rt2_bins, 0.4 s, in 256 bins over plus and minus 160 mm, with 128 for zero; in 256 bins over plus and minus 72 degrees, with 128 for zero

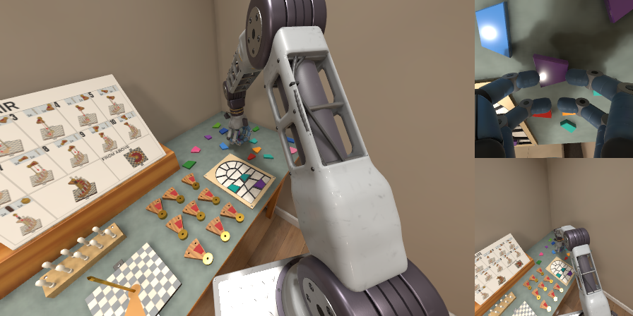R 917 27 830, -14 -9 -99, 56 -83 0, 28, tips 18 -23 132, 18 21 132, -18 11 128, -18 -11 127. Base. Head -12 44. Camera 313 173 1322, 70 -15 -70, -21 -98 0

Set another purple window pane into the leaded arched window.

0 91 125 135 128 128 155 228 128 128 128 128 128 128 128 128 128 128 128 128 128 128 128 128 128
